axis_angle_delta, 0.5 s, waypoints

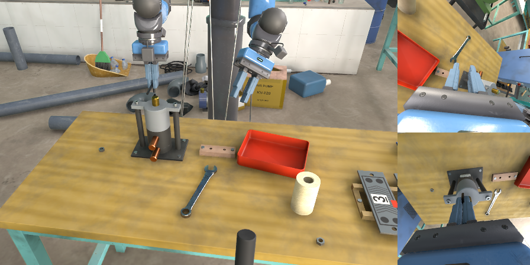R 588 49 228, 12 4 -99, -37 93 -1, 5. L 558 312 229, 65 -15 -74, 42 -75 52, 24. Base. Camera 1307 555 662, -73 -36 -58, -43 90 -2

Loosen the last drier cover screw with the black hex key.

right position: 0.9 -3.2 -0.2; rotation: 0.19 -0.03 -0.98 60.1; gripper: 0.0
left position: 0.0 0.0 0.0; rotation: 0.82 -0.19 0.54 0.4
